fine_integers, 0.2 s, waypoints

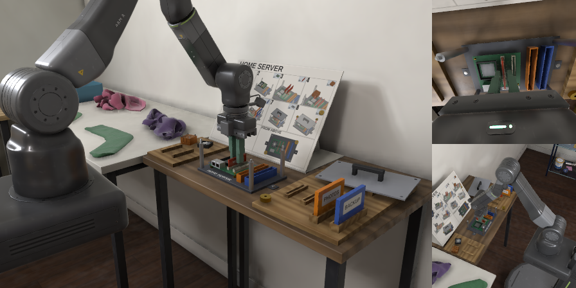R 552 -8 46, 1 0 -100, 7 -100 0, 14. Base. Camera -114 -820 446, 56 76 -32, 80 -60 -2
55220,-752,4573,-31385,-1086,-223,1418,0,0,0

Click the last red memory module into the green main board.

55299,-952,5391,-31385,-1085,-217,1418,-8,11,0
